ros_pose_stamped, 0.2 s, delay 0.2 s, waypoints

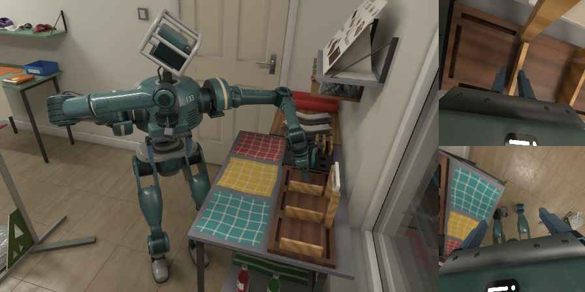R 403 -105 1101, 0 0 -100, 0 -100 0, 110. L 413 479 852, 21 27 -94, 80 -60 1, 25. Base. Camera 1184 -295 1629, -77 36 -52, 41 91 2
right_pose: {position: {x: 0.4027, y: -0.1055, z: 1.1011}, orientation: {x: -1.000, y: 0.000, z: 0.000, w: 0.000}}
right_gripper: {position: 0.1100}
left_pose: {position: {x: 0.4126, y: 0.4789, z: 0.8523}, orientation: {x: -0.880, y: -0.441, z: -0.158, w: 0.076}}
left_gripper: {position: 0.0252}
base: {forward: 0.0000, left: 0.0000, turn_left: 0.000}

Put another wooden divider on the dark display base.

right_pose: {position: {x: 0.4030, y: -0.1052, z: 1.1006}, orientation: {x: -1.000, y: 0.000, z: 0.000, w: 0.000}}
left_pose: {position: {x: 0.3706, y: 0.5149, z: 0.8670}, orientation: {x: -0.809, y: -0.561, z: -0.144, w: 0.097}}
base: {forward: 0.0001, left: -0.0001, turn_left: -0.001}
